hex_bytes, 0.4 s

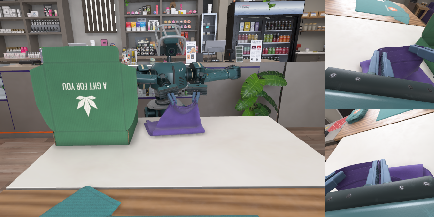R 55 309 1094, 30 44 -85, -95 15 -27, 7. L 171 308 1120, -26 40 -88, -96 0 28, 7. Base. Camera 472, -1 30 95, 100 2 0

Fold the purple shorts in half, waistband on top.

9B68439E87FB7E9803F0A97F7069DB8007E2801F03800800800
